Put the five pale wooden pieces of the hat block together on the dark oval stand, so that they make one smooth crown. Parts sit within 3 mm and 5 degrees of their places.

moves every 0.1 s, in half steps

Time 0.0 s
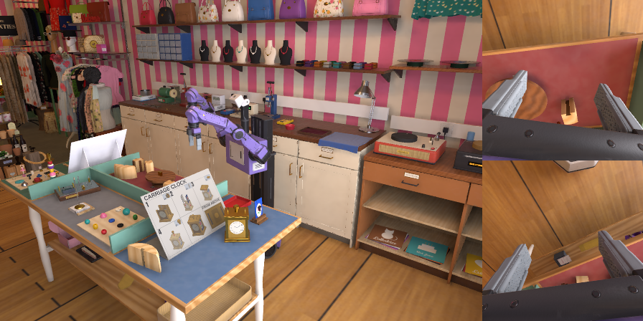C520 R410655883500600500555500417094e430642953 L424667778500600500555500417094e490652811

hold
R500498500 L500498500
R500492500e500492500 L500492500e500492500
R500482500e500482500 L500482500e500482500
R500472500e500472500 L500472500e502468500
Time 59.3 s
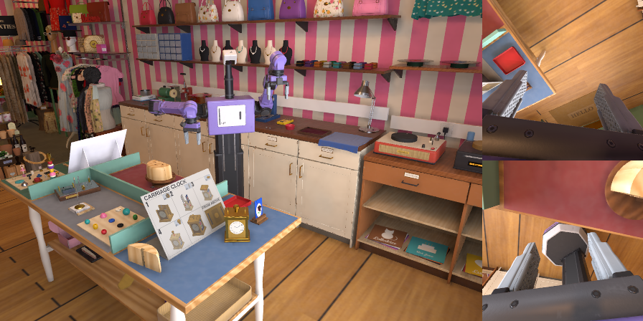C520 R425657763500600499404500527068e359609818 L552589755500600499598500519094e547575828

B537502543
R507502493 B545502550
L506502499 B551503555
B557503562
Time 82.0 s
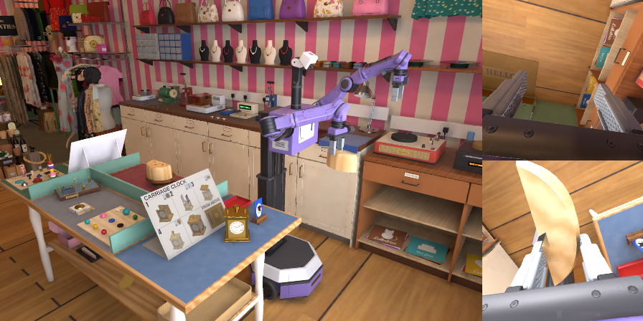C520 R611639657500600500420500441047e532602656 L714589734500600500562500578094e661575788

B504500437
B504500432
R498498500 L500500498 B504500428
B505500425
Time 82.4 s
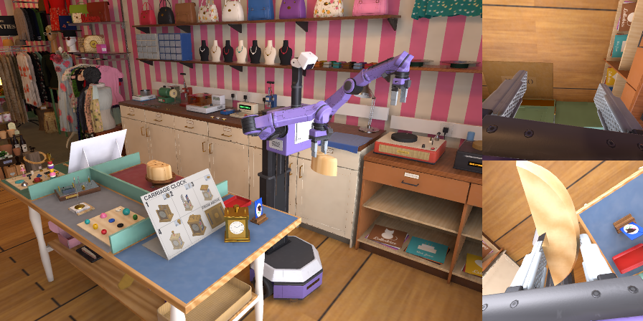C520 R588639651500600500410500457047e510602664 L703589706500600500576500565094e662575770

B505500422
B505500418
B505499415
B505499413
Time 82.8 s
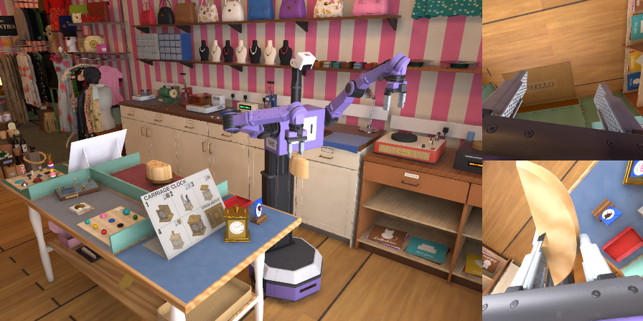C520 R558639649500600500402500479047e486602680 L683589676500600500589500545094e659575748

B506499412
B506499410
B506499409
B505499408
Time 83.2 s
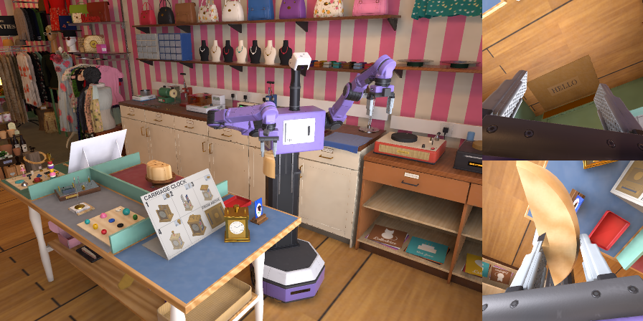C520 R531639653500600500400500501047e465602702 L658589652500600500597500525094e649575725

B506499408
B506499407
B506499407
B505499408
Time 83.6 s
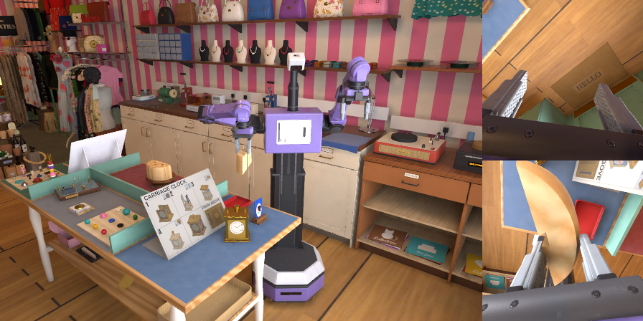C520 R497639668500600500405500530047e449602731 L618589630500600500600500495094e633575705

B505499409
B505499411
B506499412
B505499415
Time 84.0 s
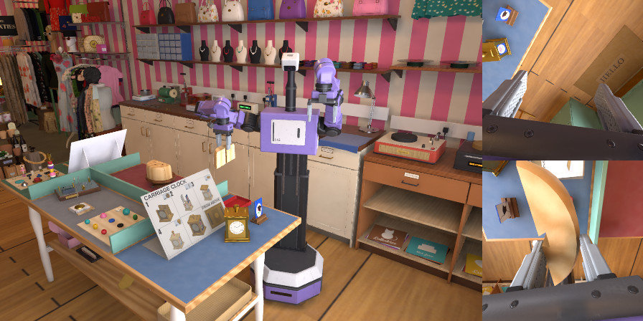C520 R475639686500600500414500551047e442602761 L585589622500600500596500474094e613575690

B505499417
B505499420
B505499423
B504499427
